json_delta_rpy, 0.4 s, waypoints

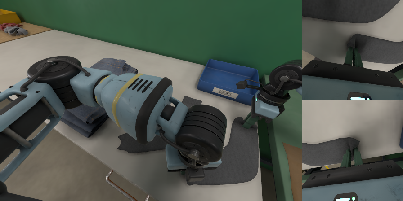R 546 -297 834, -7 3 -100, 92 -38 -8, 10. L 345 -63 834, 2 -7 -100, 21 -98 7, 4. Base. Head 10 45. Camera 220 14 1224, 70 12 -71, 17 -98 0

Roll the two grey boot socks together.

{"right": {"position": {"x": 0.0, "y": -0.1, "z": -4.0}, "grip": 0.03}, "left": {"position": {"x": 0.7, "y": -0.1, "z": -1.0}, "rotation": {"roll": 0.1, "pitch": 0.5, "yaw": 0.0}, "grip": 0.01}, "base": {"forward": 0.0, "left": -0.1, "turn_left": 0.0}, "head": {"pan": -0.1, "tilt": 0.1}}
